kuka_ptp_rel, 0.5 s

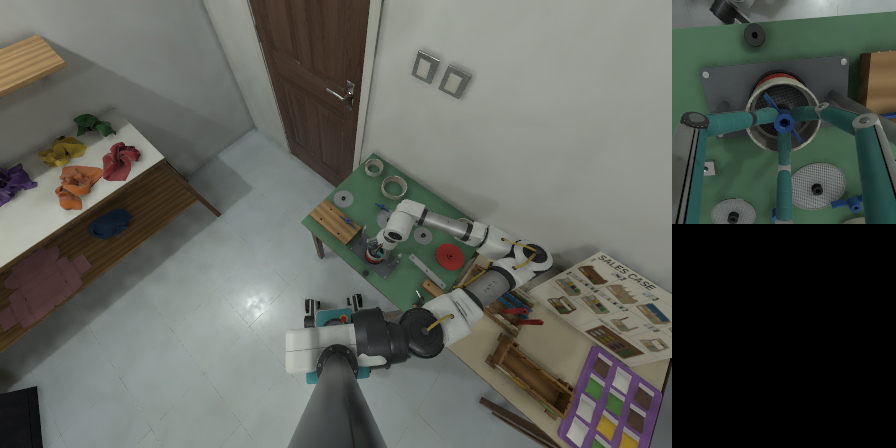R joints 88 71 -96 129 -99 78 -130, 363 -223 103, 4 7 -100, 99 14 5, 16, tips 0 -14 198, 12 7 198, -13 8 198. Torso joints 316. Base. Camera 88 -15 1078, 39 -3 -92, -9 -100 0

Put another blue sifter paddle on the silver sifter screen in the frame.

PTP_REL {A1 -0.49, A2 -0.08, A3 -0.10, A4 -0.18, A5 -0.45, A6 -0.36, A7 -0.03}
GRIP(13.3)
SET_thumb({thumb_x 0.0, thumb_y -21.3, thumb_z 8.1})
SET_index({index_x 30.5, index_y 18.1, index_z 15.5})
SET_middle({middle_x -29.5, middle_y 18.1, middle_z 15.5})
